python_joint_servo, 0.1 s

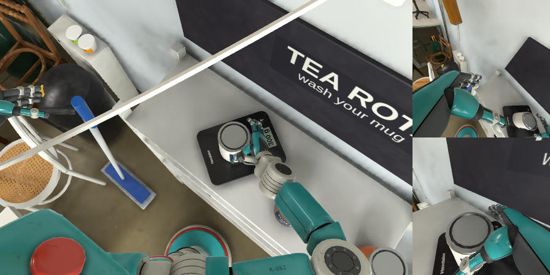R joints -59 84 28 113 -158 8 -64, 320 -263 133, 36 65 -67, 88 -48 -1, 63, tips 10 -25 70, 13 88 70, 2 88 71, -9 88 68, -21 83 54. L joints -18 135 52 113 116 -49 119, 325 59 429, 21 -81 -55, -80 -47 38, 63, tips 10 8 81, 14 -69 82, 3 -70 83, -8 -70 80, -19 -69 68. Torso joints 730. Camera 90 -221 839, 33 5 -94, -9 -99 -8
right.servo_j([-1.038, 1.466, 0.491, 1.980, -2.752, 0.139, -1.111])
right.gripper.move(0.063)
right.move_thumb(0.010, -0.025, 0.070)
right.move_index(0.013, 0.088, 0.070)
right.move_middle(0.002, 0.088, 0.071)
right.move_ring(-0.009, 0.088, 0.068)
right.move_little(-0.021, 0.083, 0.054)
left.servo_j([-0.306, 2.359, 0.908, 1.979, 2.026, -0.857, 2.082])
left.gripper.move(0.063)
left.move_thumb(0.010, 0.008, 0.081)
left.move_index(0.014, -0.069, 0.082)
left.move_middle(0.003, -0.070, 0.083)
left.move_ring(-0.008, -0.070, 0.080)
left.move_little(-0.019, -0.069, 0.068)
torso.move(0.730)

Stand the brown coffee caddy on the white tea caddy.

right.servo_j([-1.189, 1.385, 0.703, 1.998, -2.267, 0.161, -1.610])
right.move_index(0.013, 0.087, 0.070)
right.move_little(-0.020, 0.083, 0.054)
